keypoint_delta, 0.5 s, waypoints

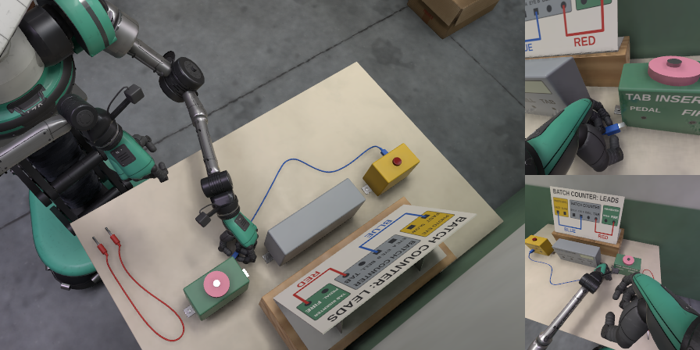R -151 916 451, 28 85 45, 50 28 -82, 13, tips 17 27 107, 18 67 108, 6 43 74, -10 40 66, -21 39 59. L 23 1206 308, -20 89 -42, -90 0 44, 8, tips 18 -30 106, 18 -63 108, 6 -43 74, -10 -40 66, -22 -39 59. Base. Camera 1202, 7 91 41, 100 -8 0

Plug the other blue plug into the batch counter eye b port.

R501500500497499503502502496t501500501i500500500m500500500r500500500l500500500 L500503500508500497493500504t500496500i501509500m500499500r500500499l501499500 B500500500
